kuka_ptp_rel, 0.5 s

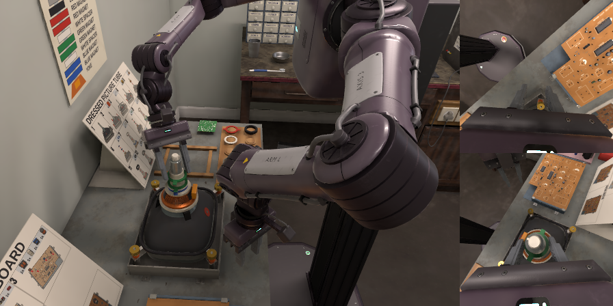R joints 74 16 -97 81 -56 13 -142, 427 90 240, -24 49 -84, 90 44 0, 50. L joints 77 74 -126 126 -49 -29 -97, 254 282 160, 0 0 -100, 76 66 0, 38. Torso joints 881. Base. Camera 322 775 834, -3 -79 -61, -100 3 2

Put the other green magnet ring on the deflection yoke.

R: PTP_REL {A1 -1.26, A2 -0.66, A3 -1.07, A4 -1.77, A5 1.32, A6 -0.14, A7 -1.30}
R: GRIP(42.0)
L: PTP_REL {A1 0.00, A2 -0.05, A3 0.01, A4 0.03, A5 -0.05, A6 -0.04, A7 0.09}
